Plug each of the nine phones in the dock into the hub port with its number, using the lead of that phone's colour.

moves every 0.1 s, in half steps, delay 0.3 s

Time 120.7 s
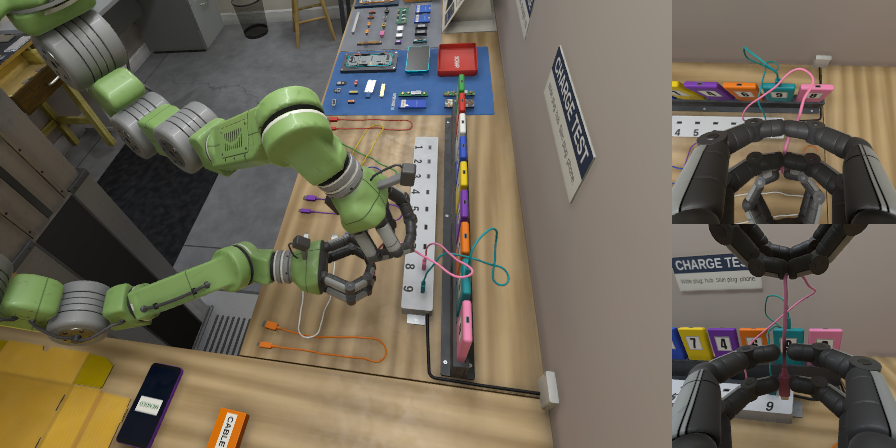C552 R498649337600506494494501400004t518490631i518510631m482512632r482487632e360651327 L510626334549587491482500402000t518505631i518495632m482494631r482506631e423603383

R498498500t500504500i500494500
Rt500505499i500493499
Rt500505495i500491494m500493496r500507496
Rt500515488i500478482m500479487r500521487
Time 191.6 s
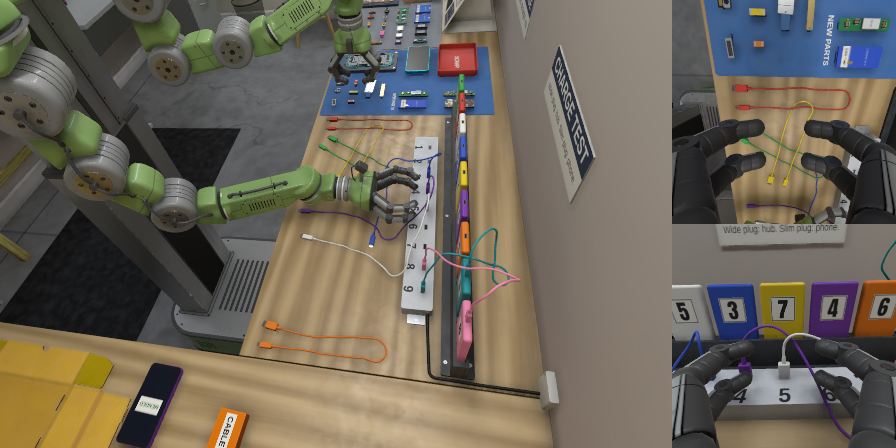C552 R523672397598508482482500402062t519462640i518539641m482540640r482457640e385655392 L495651488500600500598500481036t519526631i518474631m482474631r482526631e422613485

R454452506508500538500t500499500
R452462500510502538500
R452472494510502538500
R451482488510504538500
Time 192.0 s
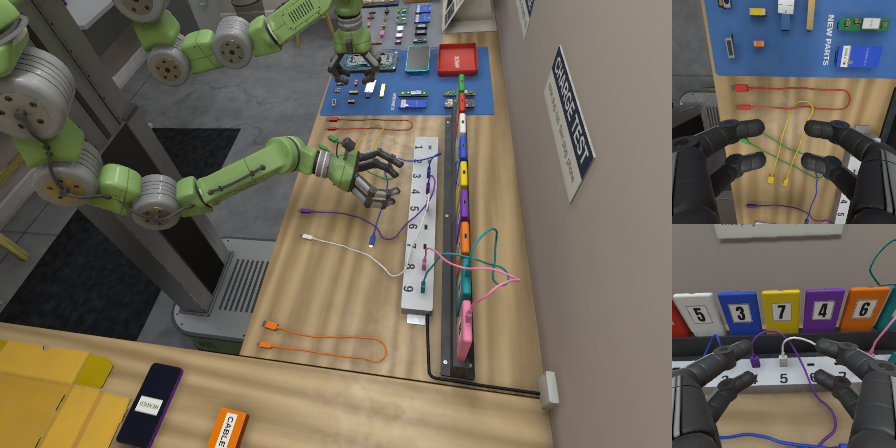C552 R511660399593533482481501402063t519461642i518540641m482540641r482459641e379649391 L495651488500600501598500481036t519526631i518474631m482474631r482526631e422613485

R451492484510504538500t500501498i500498498m500498498r500502498
R451498482510506538500t500505493i500493490m500493490r500508490
R451502480510506540500t500512490i500488490m500488490r500512490
R451502480510506540500t500510492i500489493m500489493r500511493
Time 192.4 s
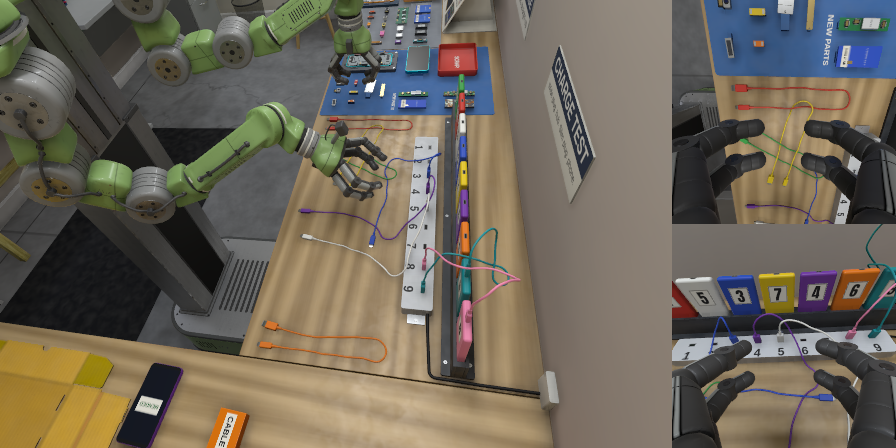C552 R501654399580557485480502402064t519460642i518540641m482540641r482459641e379643391 L495651488500600501598500481036t519526631i518474631m482474631r482526631e422613485

R451502478510506538500i500490497m500490497r500510497
R451508478510506538500t500503498r500506499
R449512476510506538500t500503499i500494499m500494499r500505499
R447520476510506538500t500505500i500495500m500495500r500505500
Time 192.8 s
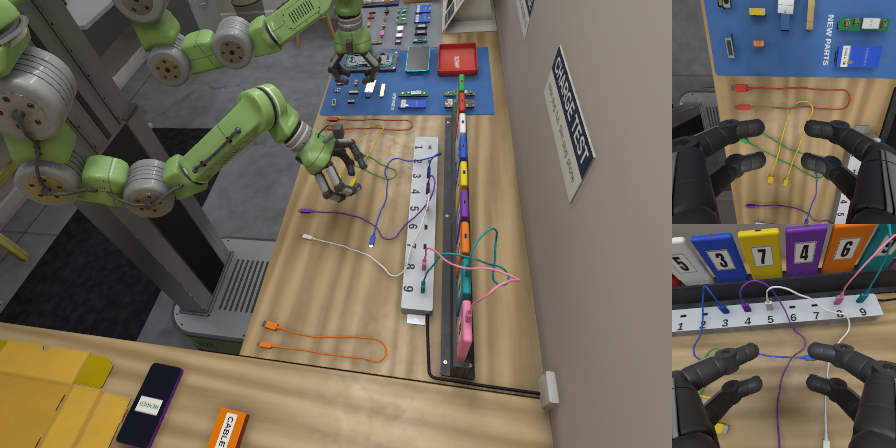C552 R490655396562578488477503403042t519471632i518529632m482529632r482471631e382638391 L495651488500600501598500481036t519526631i518474631m482474631r482526631e422613485

R445532476510506538500t500505500i500496500m500496500r500505500
R441548477508506538500t500504500
R439562475508506538500t500504500
R443576478508506536500t500500499i500498499m500498499r500501499
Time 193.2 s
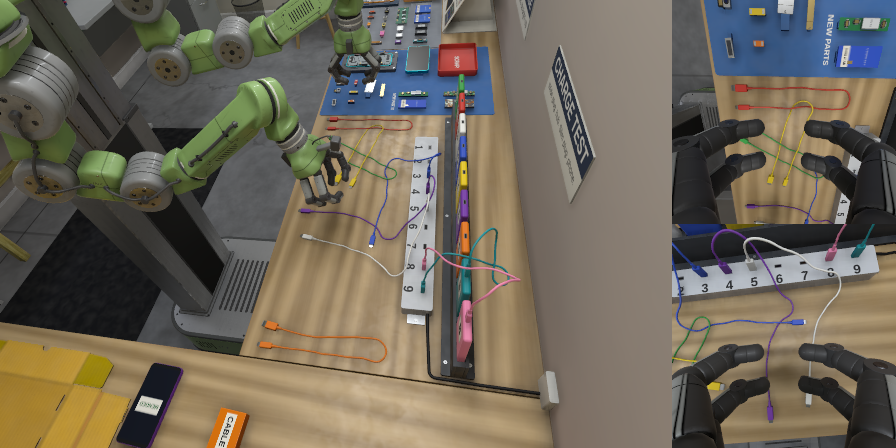C552 R479657392539592492473503404030t519475631i518521630m482521631r482478630e385632389 L495651488500600501598500481036t519526631i518474631m482474631r482526631e422613485

R453582482507504530500t500504497i500491496m500491496r500509496
R469572487505502520500t499500500i500499500m500499500r500501500
R486556495503502512500t500502501i500502501m500502501r500498501
R494532498
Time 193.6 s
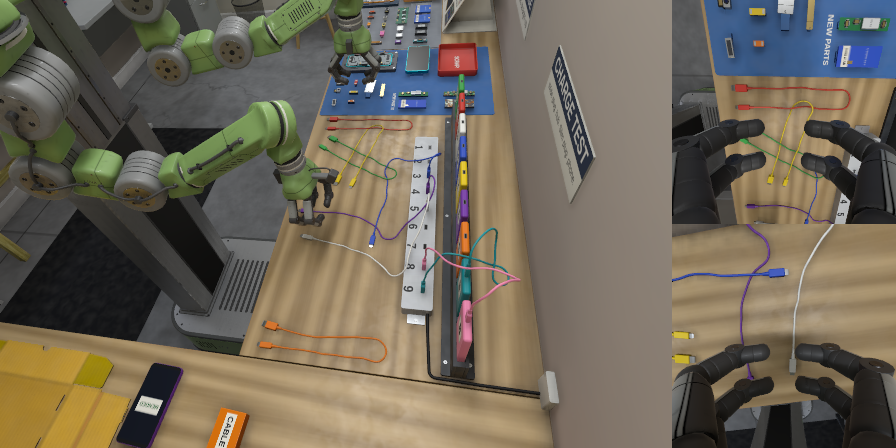C552 R466670387513599497469501405023t519480631i518518630m482518630r482482630e384631388 L495651488500600501598500481036t519526631i518474631m482474631r482526631e422613485

hold
Rr500499501 L498498500
hold
R498500500
